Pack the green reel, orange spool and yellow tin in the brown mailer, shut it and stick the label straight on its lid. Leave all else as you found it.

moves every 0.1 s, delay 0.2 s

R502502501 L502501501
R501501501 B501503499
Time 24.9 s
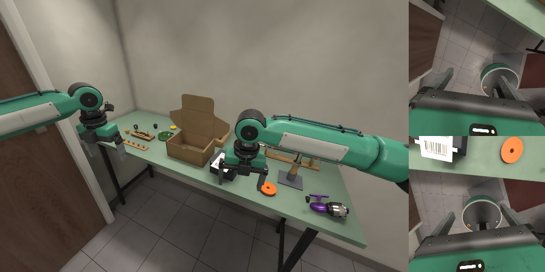C531 R531596340501600500598499481110e623553310 L418586361500600499598500482110e361542294

B503510496
B505520491
B508531486
L497504503 B511541483
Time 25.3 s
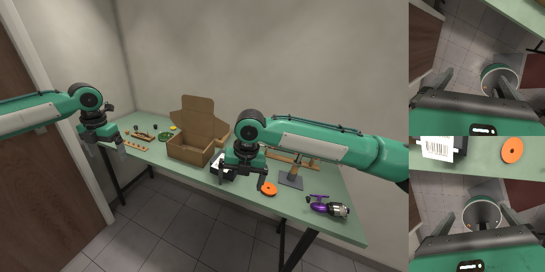C531 R531596341500600500598500481110e621553312 L418586362500600500598500482110e360542296

B514548481
B516554478
R503502501 B518559475
B519563473
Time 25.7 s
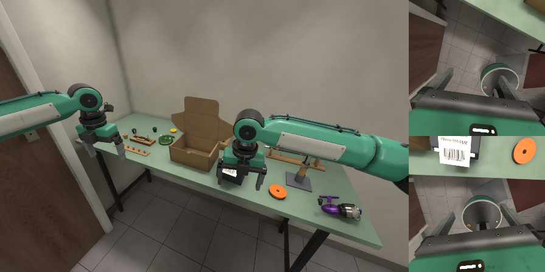C531 R531596341501600500598499481110e622553311 L418587362500600499598499482110e361542295

B519566472
B519566473
B519565473
B519561475
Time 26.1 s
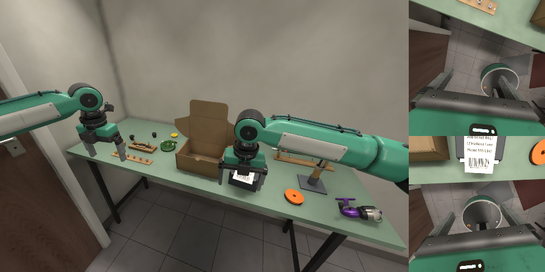C531 R531596341501600500598499481110e623553311 L418587361500600499598500482110e361542294

B518556477
B516550480
B513543483
B510535486
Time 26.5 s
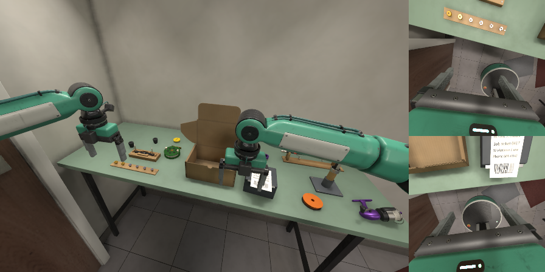C531 R532596340501600499598499481110e625553309 L419587360500600499598499482110e362542293

B508526489
B505515494
hold
hold
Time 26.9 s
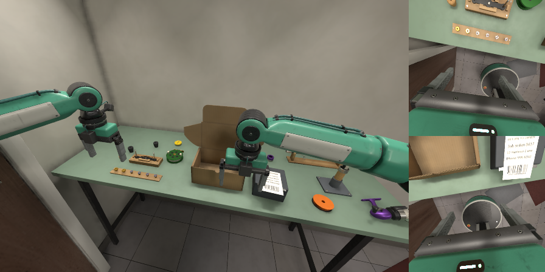C531 R531596339500600500598500481110e621552308 L418586360500600499598500482110e358542292

hold
hold
hold
hold
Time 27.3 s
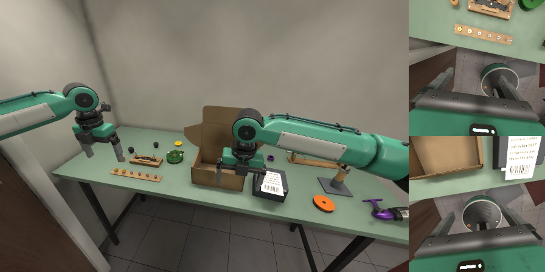C531 R529596339501600500598499481110e619552310 L416586360500600500598500482110e358543292

hold
hold
R504502500 L503501502
R515503500500499500500 L511505511502501500500
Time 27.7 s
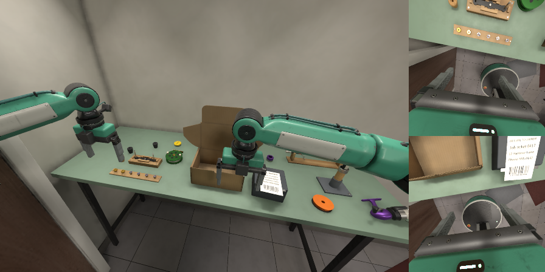C531 R529596339501600500598499481110e620552310 L416586360500600499598500482110e358543292

R528505501500498500500 L521509522504503499500
R542506501500497500500 L531512532506504498500
R550507501500496500496 L536512538507505498500
R553508500500495500500 L538511540508505498500e517495523
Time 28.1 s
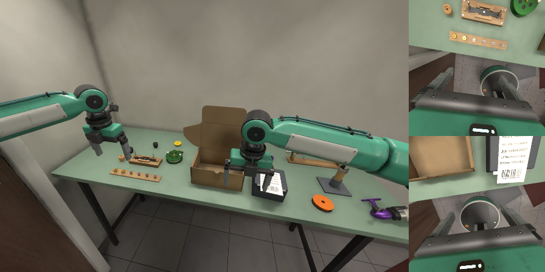C531 R542597339501600500599499485109e628554305 L426590370502600506597499477110e363541299

R552509500499495500500 L539510541508505497500e519494523
R552508501499495500500 L538512541508505497500e520497523
R552508502500495500497 L537514541508505498500e521499523
R552509503500495500500 L537518540508505498500
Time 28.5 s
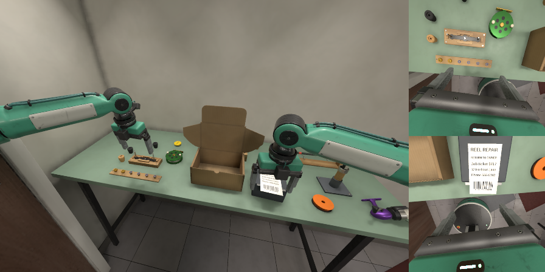C531 R564600340500600500600500493103e642557292 L441595387506598516595499470110e373537312

R553510503500495500500 L537521539508505497500
R552510504500494499500e518501474 L535526537508504497500
R552510505500493499495e515499476 L531530535507504498500
R551511506500493500500e514501476 L526529529506503498500
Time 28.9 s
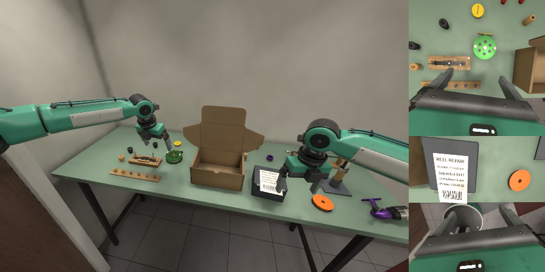C531 R583604341500600500600500500103e653560278 L454602401511596525593499464110e384539323

R551512508500493500497e511503480 L520525522505502499500
R550514510500492500500e508503484 L511514512
R548514512500491500497 L504505504
R541514513500491500500
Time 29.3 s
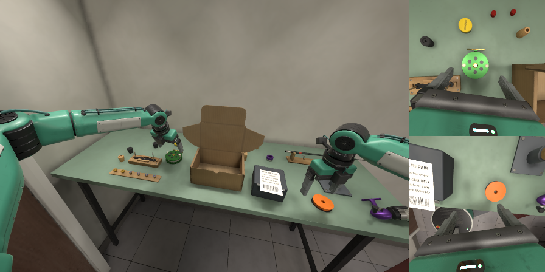C531 R605608344500600500599500511095e658561267 L462612410513594531592500461110e392543330

R531512512500492499500
R517509508500495499500
R506504504
hold
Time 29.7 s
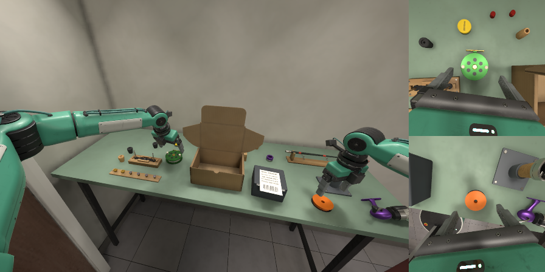C531 R618613349500600500597500522092e659563265 L462612410513594531592500461110e392543330

hold
hold
hold
R502503501 L502502502
R502504502 L503503502
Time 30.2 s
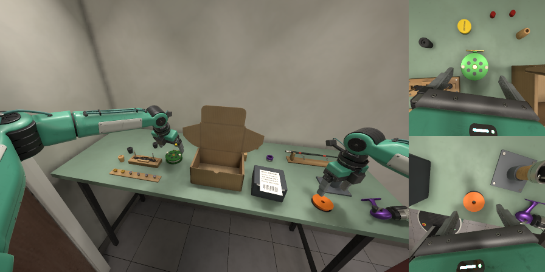C531 R618612349500600500597500522092e659563265 L462612410513594531592500461110e392543330

hold
hold
hold
L500512505
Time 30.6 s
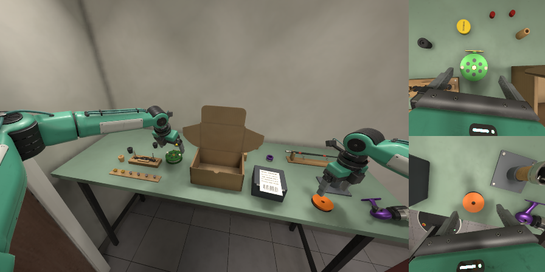C531 R618613349500600500597500522092e659563265 L463612411513594531592500461110e392544330

L499523509500501500500
R502502501 L500529511
L502528511e502511503
L504525509e503509503
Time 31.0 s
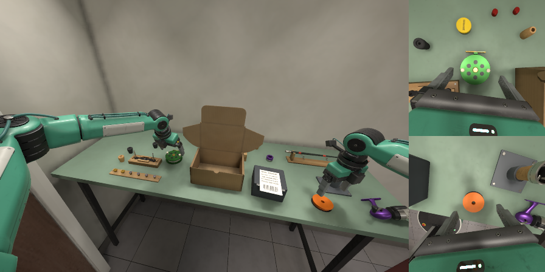C531 R618613349500600500597500522092e659563265 L462620414513594531592500460110e394548332

R501502501 L504521507e502508502
L503513505
hold
hold
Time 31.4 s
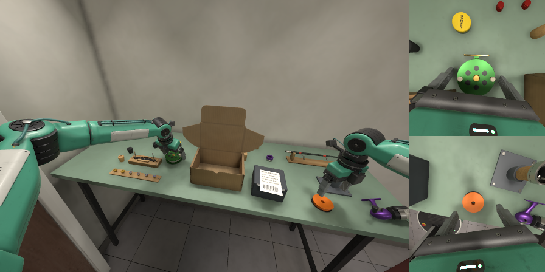C531 R618613349500600500597500522092e659563265 L463628416513594531592500460110e397551334

L501501500500500500473
hold
hold
hold
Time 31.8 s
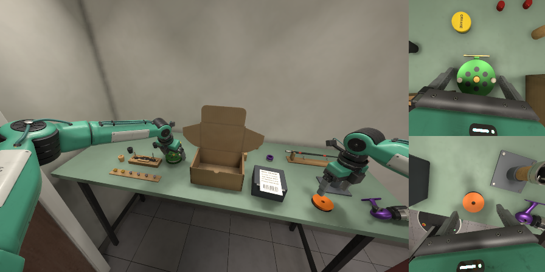C531 R618613349500600500597500522092e659563265 L463628416513594531592500460087e397551334

hold
L501501501500500500495
L501501501500500500504
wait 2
L499489496
L498476492
L497466487500499500500
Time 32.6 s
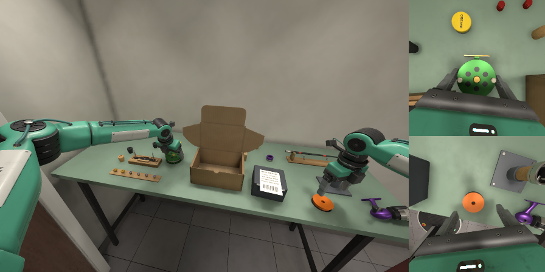C531 R618613349500600500597500522092e659563265 L462625415513594532592500460087e396550333

L499464482
L505471471500496500500e480483484
L510479461500493500500e482482484
L511481457500490500500
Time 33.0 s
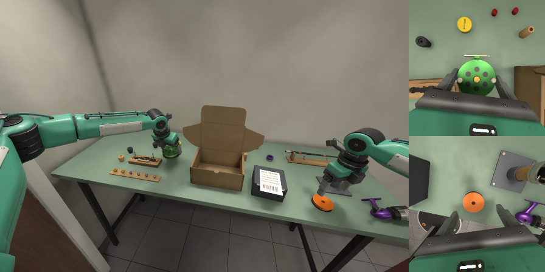C531 R618613349500600500597500522092e660563265 L463612407513594532593500463087e390543329

L511478458499488500500
L516475464499486500500
L524474472499485500500
L537481482500487500500e519481507
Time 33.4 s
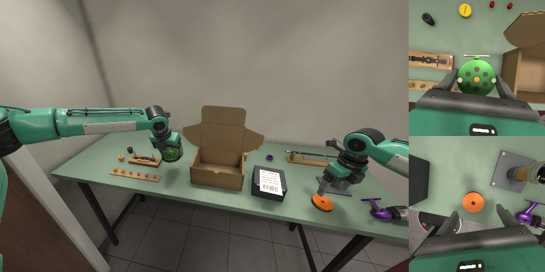C531 R618613349500600500597500522092e660563265 L468602390507594534598500480087e387536325

L547490491500489500500e533483515
L551498498499491500500e538489518
L552501500500493500500e539494517
L551504501500495500500e539496515
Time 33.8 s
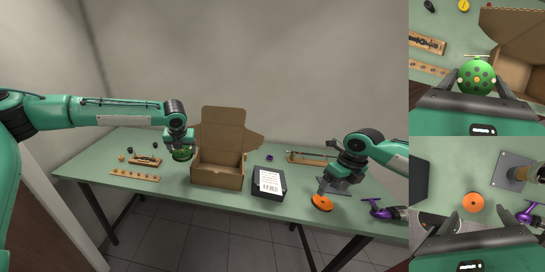C531 R618613349500600500598500522092e659563265 L488597384500594534600500498087e402529332

L550505501500496500500e538498513
L543505501500497499500e532500510
L534505501500497500500
L519503501
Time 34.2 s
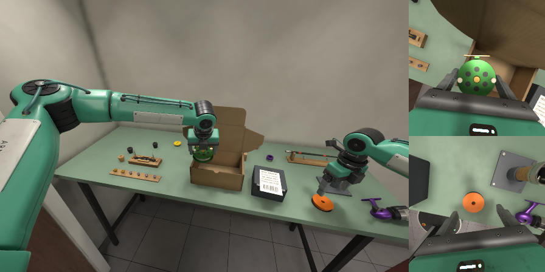C531 R618613349500600500597500522092e659563265 L505598384499594534600500504087e421528338

hold
hold
hold
L502512504
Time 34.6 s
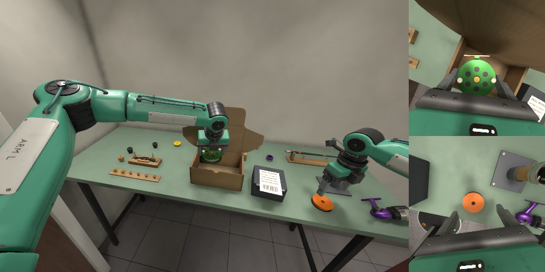C531 R618613349500600500597500522092e659563265 L510599385498594534600500505087e426529340

L503524506
L503532508
L502534508e497515504
L502532506e497513503
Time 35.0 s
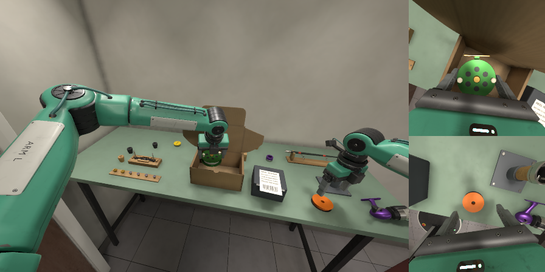C531 R618613349500600500597500522092e659563265 L510607386498594534600500505087e428533341

L502529504e496512502
L502526503e496512502
L502523502e496511502
L501522502e495508501
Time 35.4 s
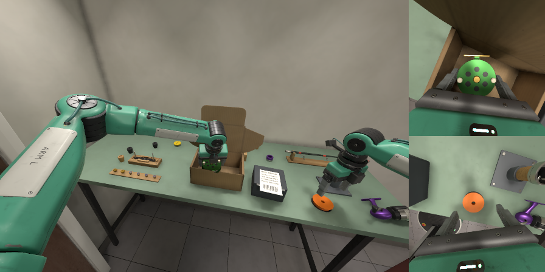C531 R618613349500600500597500522092e659563265 L511619388498594534600500505087e430539343

L501519502
L501512501
L501505501500500500510
hold
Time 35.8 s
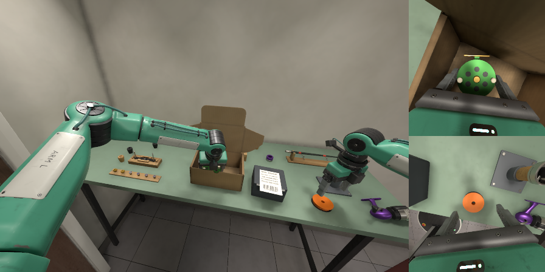C531 R618613349500600500597500522092e659563265 L511627388498594534600500505089e431543344

hold
hold
L501502501
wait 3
R498512501 L501492500
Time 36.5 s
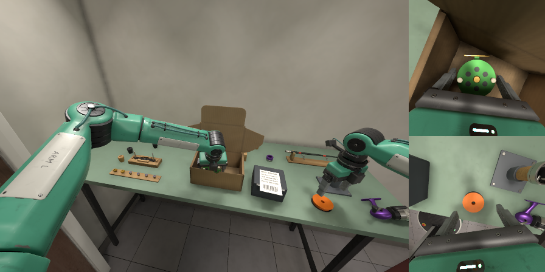C531 R618613349500600500597500522092e659563265 L511627388498594534600500505097e431543344

R494523501 L501481500
R494529500 L501472499
R496530500 L500468497
R498528501e499505503 L500464495500500500500e486477492
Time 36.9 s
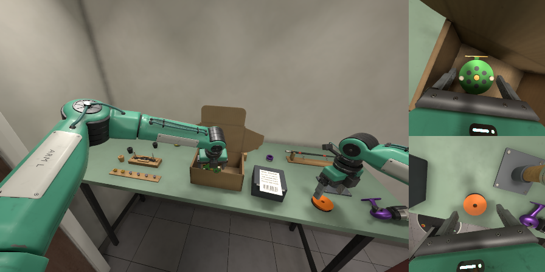C531 R616622349500600500598500522092e659566266 L511618388498594534600500505097e429540343

R500523501 L500463494e487476491
R501514501 L500468494
L500477495
L500488498
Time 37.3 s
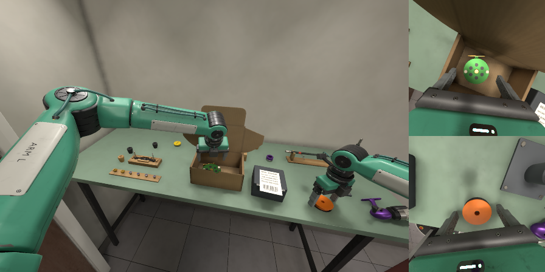C531 R615629349500600500598500522092e658568267 L510604386499594534600500505097e427531341

hold
hold
R501502501500500500471
hold
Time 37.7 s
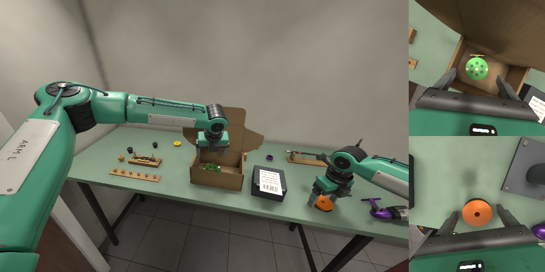C531 R615629349500600500597500522092e658568266 L510601385498594534600500505097e426530340

hold
hold
hold
R501502500500500501494
hold
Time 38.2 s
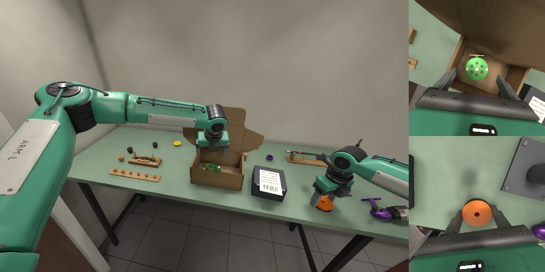C531 R615629349500600500598500522067e658568267 L510601385498594534600500505097e426530340

hold
R501502501
R501500501 L499501502
R501488501 L489500503500501500500
R501474501 L476498505500502500497
